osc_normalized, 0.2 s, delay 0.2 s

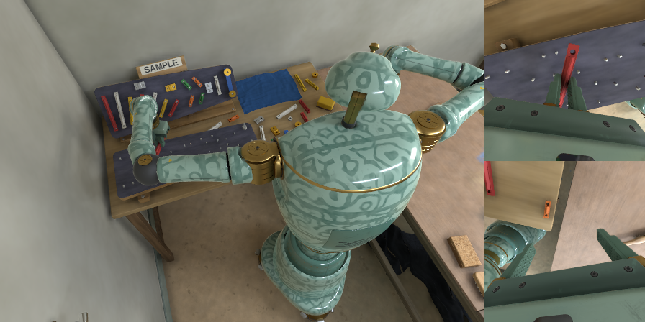R 389 -311 175, 1 1 -100, 56 -83 0, 110. L 411 575 121, 0 0 -100, -35 -93 0, 13. Base. Camera -391 341 1120, 54 -6 -84, -19 -98 -5

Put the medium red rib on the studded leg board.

[0.000, 0.000, 0.000, 0.000, 0.000, 0.000, -1.00, 0.000, 0.000, 0.000, 0.000, 0.000, 0.000, 0.99, 0.034, -0.025, 0.065]
